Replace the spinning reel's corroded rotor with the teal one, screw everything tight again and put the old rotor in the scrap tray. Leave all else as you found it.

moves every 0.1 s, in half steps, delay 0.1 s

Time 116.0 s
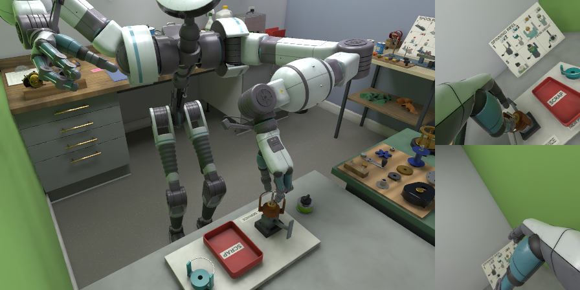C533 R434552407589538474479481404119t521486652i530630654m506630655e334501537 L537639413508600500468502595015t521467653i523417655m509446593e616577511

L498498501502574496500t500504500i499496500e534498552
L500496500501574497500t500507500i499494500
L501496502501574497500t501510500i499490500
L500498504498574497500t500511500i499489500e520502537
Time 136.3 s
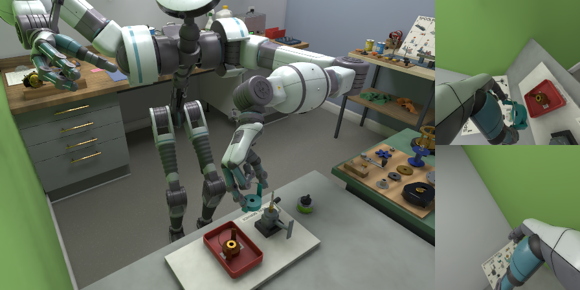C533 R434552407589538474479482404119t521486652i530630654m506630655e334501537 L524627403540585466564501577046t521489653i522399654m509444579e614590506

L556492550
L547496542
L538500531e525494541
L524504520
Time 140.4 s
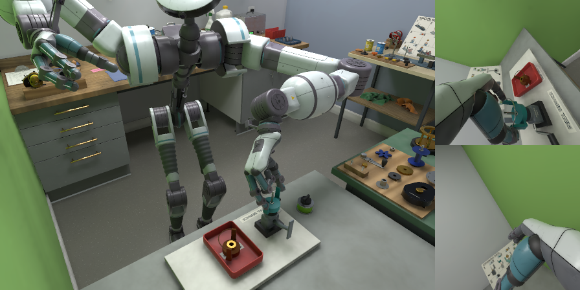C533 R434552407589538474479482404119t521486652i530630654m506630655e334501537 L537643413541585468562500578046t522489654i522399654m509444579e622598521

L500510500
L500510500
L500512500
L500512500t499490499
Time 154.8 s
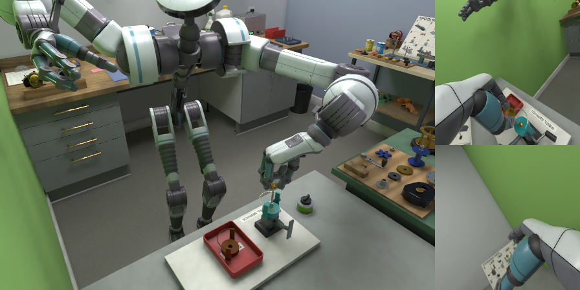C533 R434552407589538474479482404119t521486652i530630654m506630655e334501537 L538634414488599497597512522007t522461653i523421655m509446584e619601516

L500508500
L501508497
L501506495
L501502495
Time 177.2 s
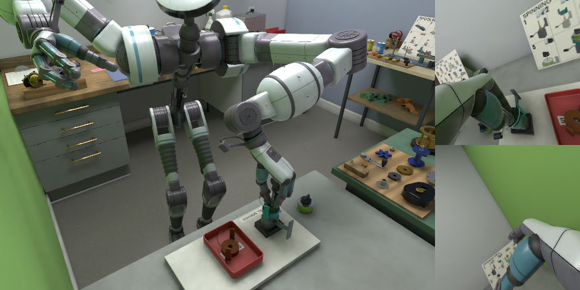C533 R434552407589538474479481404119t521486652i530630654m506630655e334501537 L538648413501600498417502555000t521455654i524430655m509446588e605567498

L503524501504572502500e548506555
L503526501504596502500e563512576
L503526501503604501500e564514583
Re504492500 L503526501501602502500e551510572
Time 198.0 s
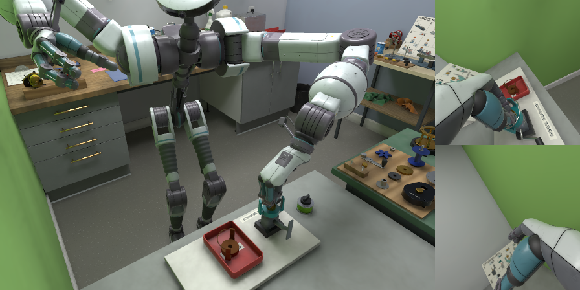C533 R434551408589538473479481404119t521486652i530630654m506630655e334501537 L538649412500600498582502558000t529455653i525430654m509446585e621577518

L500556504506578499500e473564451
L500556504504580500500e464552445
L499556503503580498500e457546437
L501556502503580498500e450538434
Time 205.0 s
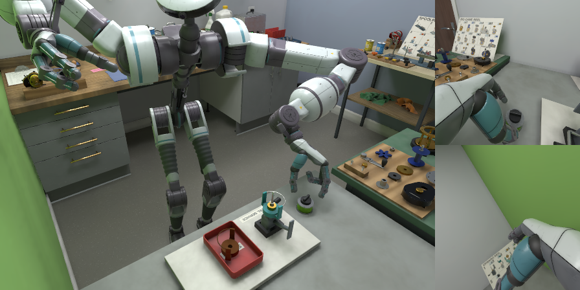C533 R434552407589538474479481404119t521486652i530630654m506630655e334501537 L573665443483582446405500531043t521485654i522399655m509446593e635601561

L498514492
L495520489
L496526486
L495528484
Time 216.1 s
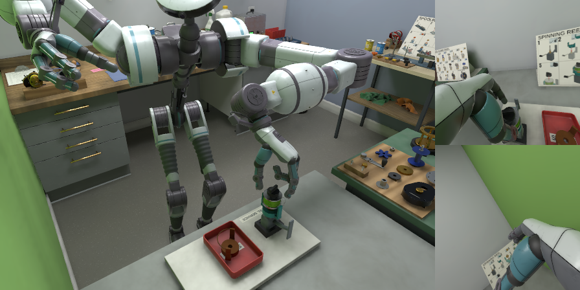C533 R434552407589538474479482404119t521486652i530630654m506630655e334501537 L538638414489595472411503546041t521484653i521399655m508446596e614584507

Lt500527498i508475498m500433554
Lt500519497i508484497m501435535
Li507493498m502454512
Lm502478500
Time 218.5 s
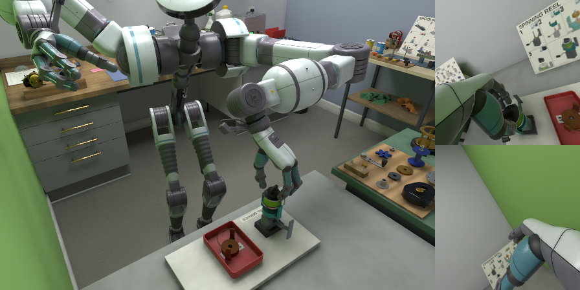C533 R434552407589538474479482404119t521486652i530630654m506630655e334501537 L537637413499600500420500560040t521472653i534411655m509413655e608577500

Lt500496500i500505500m500505500
L500502500t500497500i500505500m500504500
Lt500496500i500505500m500505500
Lt500496500i500505500m501500500
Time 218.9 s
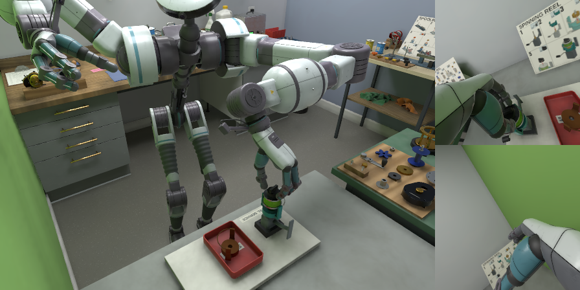C533 R434552407589538474479481404119t521486652i530630654m506630655e334501537 L537637414499600500420500560029t522467653i533417655m509418654e608578500

L500500500t499500500i500505500m500499500
Lt500496499i500502499m500502499
Lt501490497i499504498m499506498
Lt501491498m500505499
Lt501491498
Lt501491498i499505499m500505499
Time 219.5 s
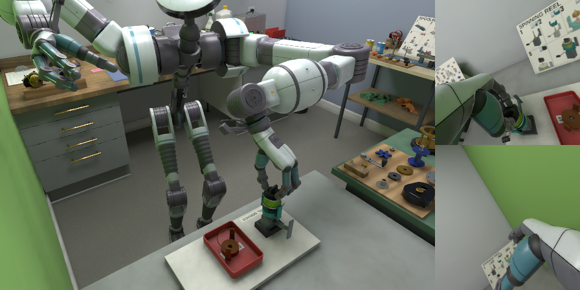C533 R434552407589538474479482404119t521486652i530630654m506630655e334501537 L537637413499600500420500560025t522465653i534419654m509419655e608578500

Lt501490498i500506499
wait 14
L500500500500504500500
L500500500500512500500
L500500500500530500500
L501500502500550500500e532496541
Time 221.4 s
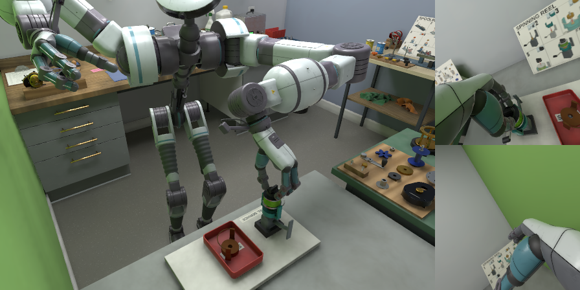C533 R434552407589538474479482404119t521486652i530630654m506630655e334501537 L537637413500600500427500568025t522465653i534419654m509419655e610578502

L501500502498576501500i499506499m500506498
L501500502499594503500t501487496i498507498m500507497e560508583
L504502502499596503500t501485496i498508498m500508497
L504500502499588503500e542500568
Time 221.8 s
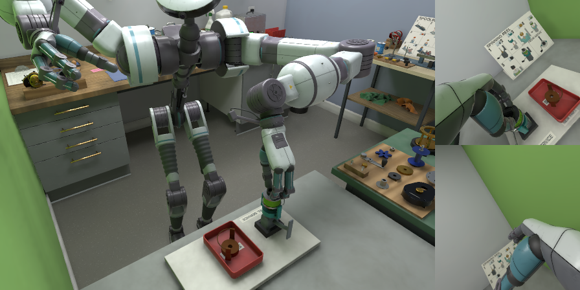C533 R434552407589538474479481404119t521486652i530630654m506630655e334502537 L537637414501600501481499598025t522464653i533419654m509420654e620579516

L503500501498582504500e532494556
Re502496499 L502500499498574504500e519484540
L502500499500568504500e509468523
L502500499500566504500e505472511
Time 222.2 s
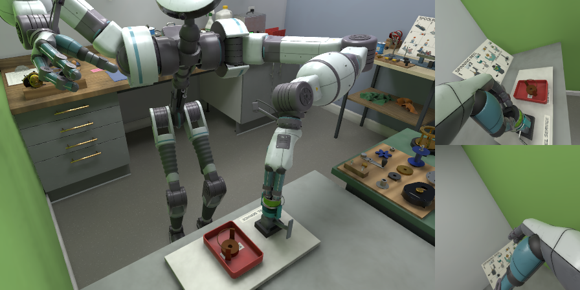C533 R434551407589538473479481404119t521486652i530630654m506630655e334501537 L537637414501600500536499593025t522464653i533419655m509420654e624574524

Re502500499 L503500498499564503500
L503500498499564503500
L502500499501566502500
L502502499501568502500
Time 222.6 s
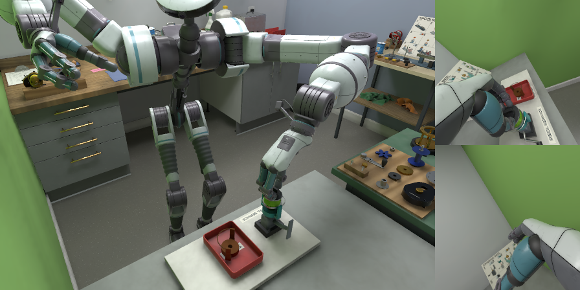C533 R434552407589538474479481404119t521486652i530630654m506630655e335501537 L538637414500600500576500566025t522464653i533419655m509420654e623577522

L499500498501574502500
L499500498503582501500e467538443
L499502498503588501500
L499502498503600501500e441522414
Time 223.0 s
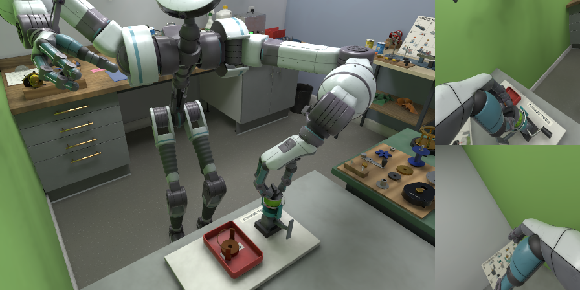C533 R434552407589538473479481404119t521486652i530630654m506630655e335501537 L538637413500600499599500512025t522464653i533419655m509420654e617586511

L499500498502612499500
L496500498502616499500e414502398
L496500498502612499500t500490497i499505498m499505498
L496500498502590496500t500497500i500501500m500502500e428488429
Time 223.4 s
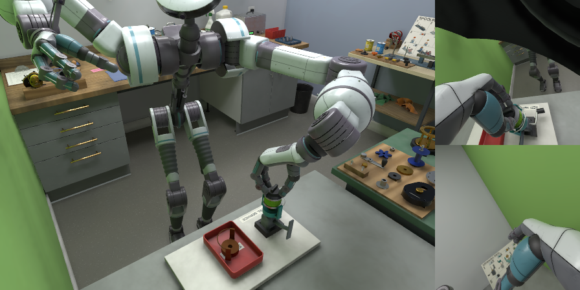C533 R434552407589538473479482404119t521486652i530630654m506630655e335501537 L538637413498600499576501435025t522465653i533419654m509420654e602588493

L497500499502564496500t500501500i500499500m500499500e448472452
L500498500502538496500e467466473
Re497502499 L501500502502512496500i500499500m500499500
L501500502501482497500t500501500i500499500m500499500e510486508
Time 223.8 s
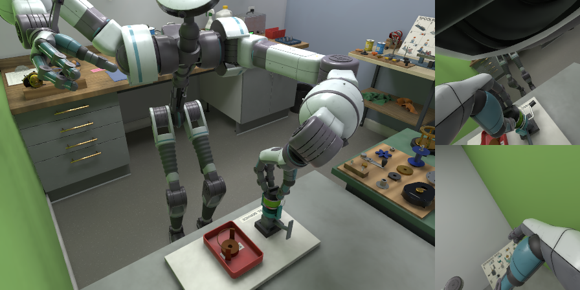C533 R434552407589538474479482404119t521486652i530630654m506630655e335500537 L538637413499600500553500415028t522467653i533418655m509418654e595583487

L503498501502454499500t500503500i500497500m500496500
L503496501500426500500t500505500i500496500m500494500
L502502503500404500500t500504500i500496500
L504498502500394500500m500498500
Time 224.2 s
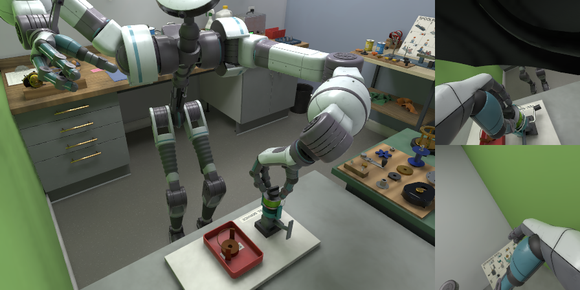C533 R434552407589538474479482404119t521486652i530630654m506630655e334501537 L538638413501600500587499451037t522471653i533414655m509413654e605584496

L502498503499394503500e577498591
L499496503498398504500
L499496503497404502500e558476584
L499498503497412502500
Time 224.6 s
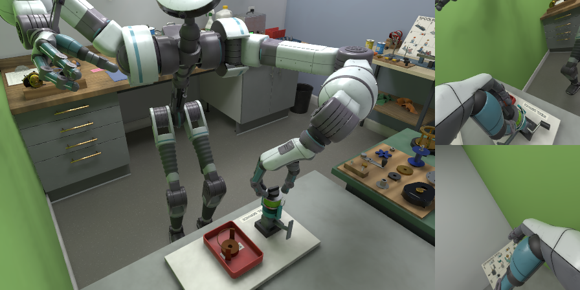C533 R434552407589538474479481404119t521486652i530630654m506630655e334501537 L538637413501600501597498524038t522471653i533413655m509413654e618581513

L499498503498422504500e532458560
Re503496501 L498498501498428504500
L500496500497432502500e513450537
L498504504498436501500
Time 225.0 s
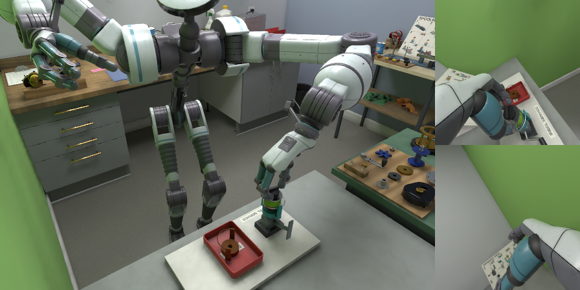C533 R434552407589538474479482404119t521486652i530630654m506630655e334501537 L538638414500600502570499571038t522471653i533413655m509413654e623572522

L497494499497436499500
L497502502499436498500e499488503
L498500501499434498500e502524496
Re498508501 L500500500497432499500e502554487
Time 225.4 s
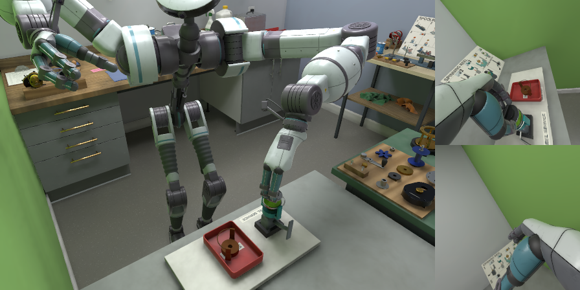C533 R434552407589538474479482404119t521486652i530630654m506630655e334501537 L538637414500600501529499596038t522471653i533413655m509413654e623569524

L499500498497426499500e491572470
Re502494499 L497498499499416498500e478552452
L497500499501406497500
L495502499501398497500
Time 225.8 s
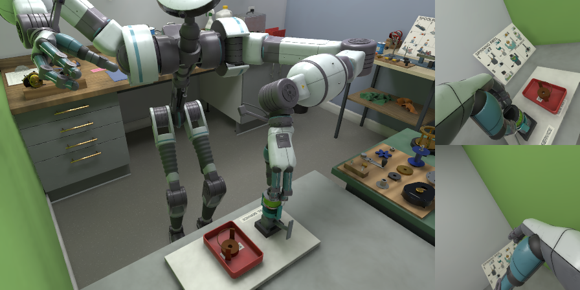C533 R434552407589538474479482404119t521486652i530630654m506630655e335501537 L538638414498600501469499595038t522471653i533413655m509413654e619579515

L495496496500402496500t500497500i500503500m500503500e442488416
L496498498500422496500t500495500i500505500m500505500
L497498499501448495500i500505500m500505500
L500500500502474496500t499496500i500505500m500505500
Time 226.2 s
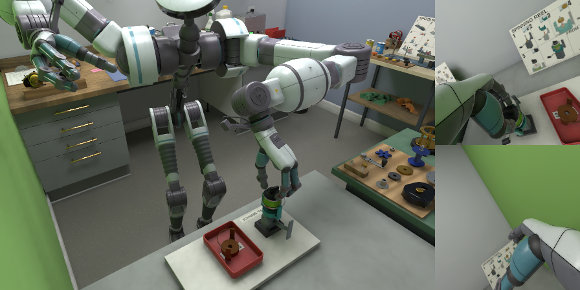C533 R434552407589538474479482404119t521486652i530630654m506630655e334501537 L537637413499600500422499563030t522467653i533417655m509417654e609579501

Lt499496500i500505500m500499500
Lt500499500i500501500m500501500
Lt501493498i500503499m500504499
L500500500500502500500t501491497i499504498m499505498
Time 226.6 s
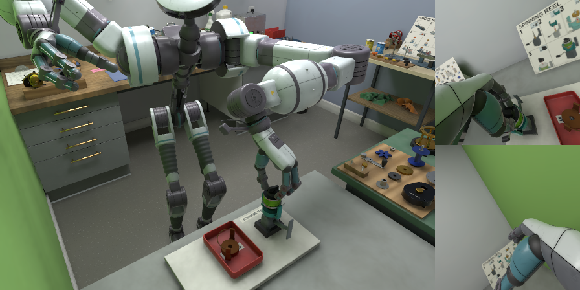C533 R434552407589538474479481404119t521486652i530630654m506630655e334501537 L537637413500600500420500560028t521466653i534418655m509418655e608579500

L500500500500504500500t501493499i499504499m500503499
L500498500500514500500t501492499i499504499m500504499
L501498502500536500500t501491498i499505499m500504499e522494529
L501500502500558500500t501490497
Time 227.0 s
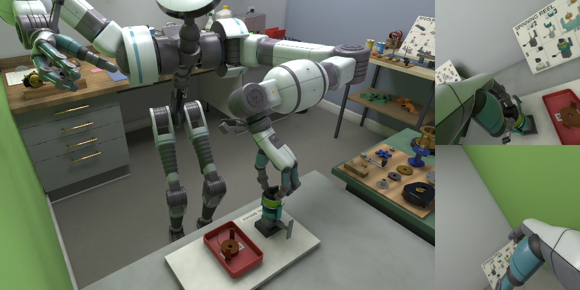C533 R434552407589538474479482404119t521486652i530630654m506630655e334501537 L537637413500600501429500570026t522465653i533418655m509418655e610578503

L501500502499582503500t500489497i499507498m500505498e553504571
L502500503499598503500t500488497m500506498
L504500502498596504500t500487497i499508498e552504581
L503500501498588504500m499506498e536494563
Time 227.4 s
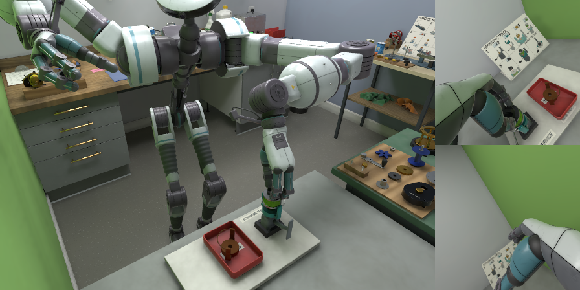C533 R434552407589538474479481404119t521486652i530630654m506630655e334501537 L537637414501600501486499599025t523465653i533419655m509419654e620579517

L503500501498582504500e524494546
Re500500500 L500500500499574503500e515480533
Re500504500 L502500499500568504500e507468519
L502498499500566504500t499486496i499510497m500508497
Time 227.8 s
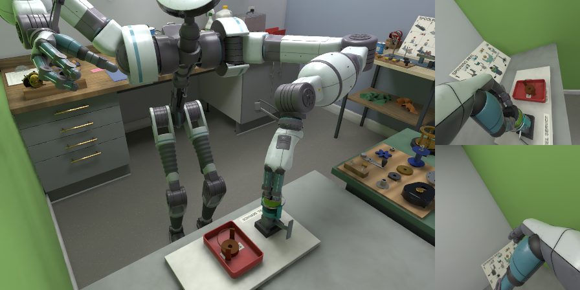C533 R434552407589538474479482404119t521486652i530630654m506630655e334501537 L538638414501600500541499591025t523464653i533419655m508419654e624574524

L502498499500566504500e501518497
L502500499499568503500
L502500499501568502500
L499500498501570502500e482538462
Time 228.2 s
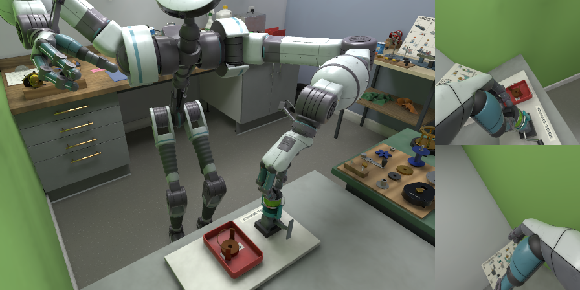C533 R434552407589538474479481404119t521486652i530630654m506630655e334501537 L538637414501600500580500560025t522465653i533419654m508419654e623580521

L499500498501576502500
L499500498501584502500e464530440
L499500498503594501500
L498500497503606501500e433516410
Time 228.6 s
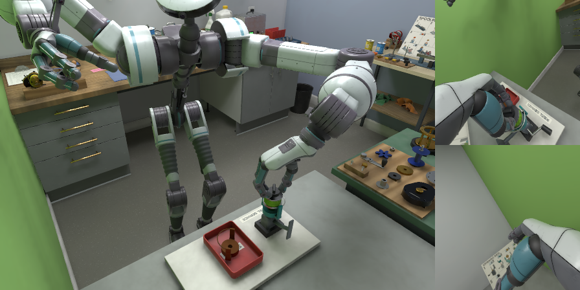C533 R434551407589538473479481404119t521486652i530630654m506630655e335500537 L539637413500600499600500503025t522465653i533419654m508420654e616587509

L496500498503614501500
L496498498502618499500i499508498m500506498e413496403
L496498498502602496500t500493498i500504499m500503499
L496498498502578496500t500501500i499500500m500501500e437482440
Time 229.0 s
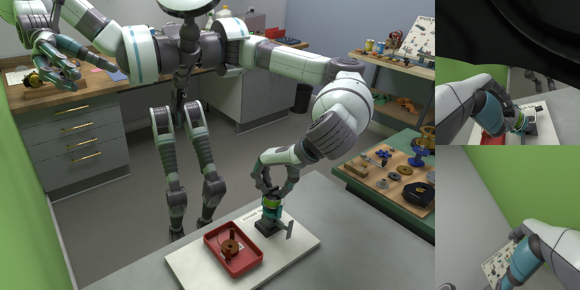C533 R434552407589538473479482404119t521486652i530630654m506630655e335500537 L538638413498600499571500429025t522465653i534419654m508419654e600588491

L497498499502552496500i500499500m500499500e459472464
L498498501502526496500e477470481
L499498503501496497500t499500500i500499500m500499500
L501500502502468499500t500501500i500499500m500498500e518496515
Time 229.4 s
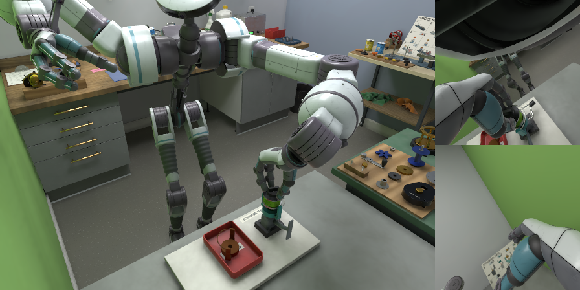C533 R434552407589538474479481404119t521486652i530630654m506630655e334501537 L538637413499600500555500416028t522467653i534418654m508418654e595583487

L503502501502440499500t500504500i500496500m500496500
L501500502500414500500
L502498503498398501500i500498500
L505498504499394503500t500501500i500499500m500498500e579502590
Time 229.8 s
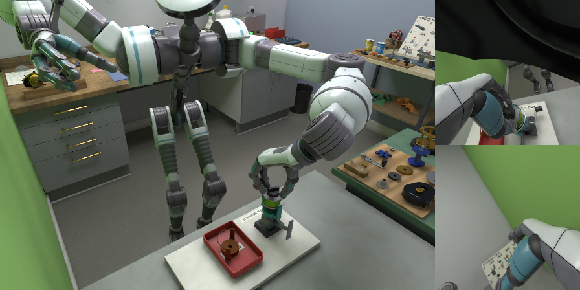C533 R434552407589538474479482404119t521486652i530630654m506630655e334502537 L538638413501600500592499460036t522470653i534414654m508414654e607585498

L502498503499396503500i500499500
L499498503499398503500t499501500e565478591
L499500503498404504500
L499496503497416502500m501500500
